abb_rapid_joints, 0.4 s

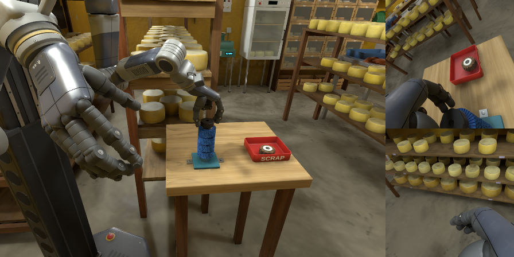R joints 1 2 -12 139 -16 -100 84, 408 -174 333, 50 47 -73, 46 -85 -23, 96, tips 15 -12 123, 21 106 124, 4 106 125, -13 107 122, -28 104 102. L joints -67 -1 52 110 -32 -90 58, 414 219 163, 0 0 -100, -67 -74 0, 52, tips 15 -13 124, 23 -81 126, 7 -80 125, -10 -40 66, -22 -39 60. Torso joints 794. Base. Camera 573 -403 485, -28 83 -48, 95 33 2
T_ROB_R: MoveAbsJ [0.8,2.1,-12.4,139.3,-15.7,-99.5,83.6], vmax, fine, tool0;
T_ROB_R: g_MoveTo 96.0;
T_ROB_R: Set_thumb [14.9,-12.0,123.1];
T_ROB_R: Set_index [21.1,105.6,124.2];
T_ROB_R: Set_middle [3.9,106.3,125.3];
T_ROB_R: Set_ring [-12.5,106.7,121.6];
T_ROB_R: Set_little [-28.2,104.3,102.2];
T_ROB_L: MoveAbsJ [-67.4,-1.4,51.6,109.5,-31.8,-90.1,58.2], vmax, fine, tool0;
T_ROB_L: g_MoveTo 52.3;
T_ROB_L: Set_thumb [15.0,-13.2,124.4];
T_ROB_L: Set_index [23.5,-81.1,125.6];
T_ROB_L: Set_middle [6.7,-80.0,125.5];
T_ROB_L: Set_ring [-9.8,-40.2,66.1];
T_ROB_L: Set_little [-21.6,-38.7,59.8];
Set_torso [794.0];
Set_base [0.0,0.0,0.0];

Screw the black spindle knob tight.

T_ROB_L: MoveAbsJ [-67.0,0.8,51.6,108.1,-34.4,-91.7,60.6], vmax, fine, tool0;
T_ROB_L: g_MoveTo 39.5;
T_ROB_L: Set_thumb [15.0,-19.4,124.4];
T_ROB_L: Set_index [23.5,-73.1,125.6];
T_ROB_L: Set_middle [6.7,-72.2,125.5];
T_ROB_L: Set_ring [-9.9,-40.2,65.9];
T_ROB_L: Set_little [-21.4,-38.6,59.8];
Set_base [0.1,0.0,0.0];
